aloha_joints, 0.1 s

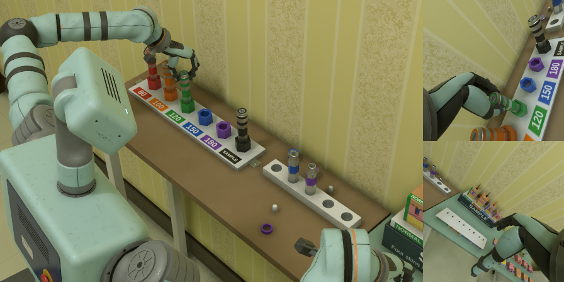R joints 129 134 -83 118 139 -106 46, 317 -471 329, 0 0 -100, 100 0 0, 81, tips 13 -10 103, 18 89 104, 3 90 105. L joints 60 98 -56 102 109 -53 20, 518 410 124, 0 1 -100, -96 28 1, 20, tips 13 -22 104, 20 -55 106, 5 -55 105. Torso joints 225. Base. Camera -212 -875 1237, 39 63 -67, 82 -57 -5
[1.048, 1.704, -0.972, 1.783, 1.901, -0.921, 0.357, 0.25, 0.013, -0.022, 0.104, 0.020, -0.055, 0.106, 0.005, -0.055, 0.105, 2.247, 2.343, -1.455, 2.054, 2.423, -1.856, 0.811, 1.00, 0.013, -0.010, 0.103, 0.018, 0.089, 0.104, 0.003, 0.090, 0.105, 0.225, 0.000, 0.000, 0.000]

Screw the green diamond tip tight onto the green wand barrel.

[1.006, 1.624, -0.892, 1.589, 2.336, -1.086, -0.302, 0.07, 0.014, -0.032, 0.102, 0.019, -0.050, 0.104, 0.005, -0.051, 0.104, 2.246, 2.343, -1.455, 2.053, 2.423, -1.856, 0.811, 1.00, 0.013, -0.010, 0.103, 0.018, 0.089, 0.104, 0.003, 0.090, 0.105, 0.225, 0.000, 0.000, 0.000]
